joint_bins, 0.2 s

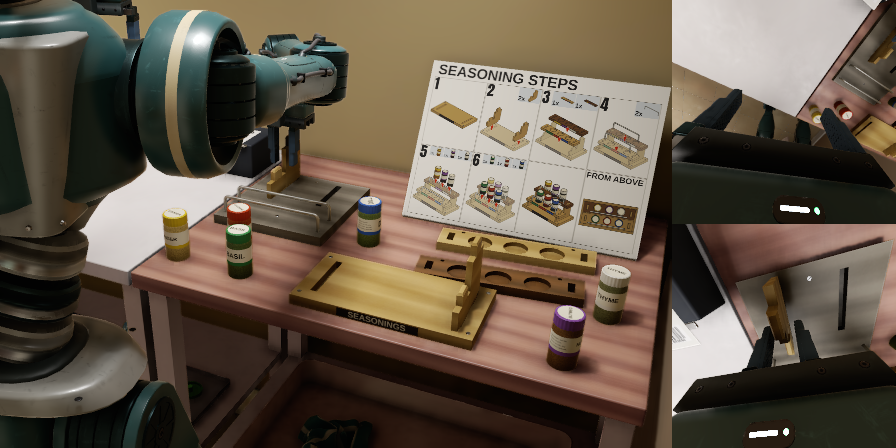R joints 80 15 -88 42 -96 83 -138, 625 -174 900, 0 0 -100, -26 -97 0, 29. L joints 110 28 -94 88 -73 96 -120, 484 111 1119, 0 0 -100, 0 -100 0, 110. Torso joints 423. Base. Camera -719 -487 1446, 88 14 -45, 16 -99 2

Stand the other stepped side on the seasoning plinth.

124 126 127 124 127 124 126 67 128 128 128 128 128 128 128 255 128 128 128 128
